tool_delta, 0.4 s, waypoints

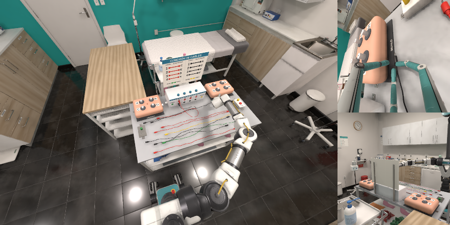R 513 943 777, 37 65 67, -31 76 -57, 20, tips 0 -22 199, 11 7 199, -12 7 199. Base. Camera 970, 0 84 55, 100 1 0

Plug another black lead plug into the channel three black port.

R502510509500498499499t500500500i501500500m500500500 B500500500
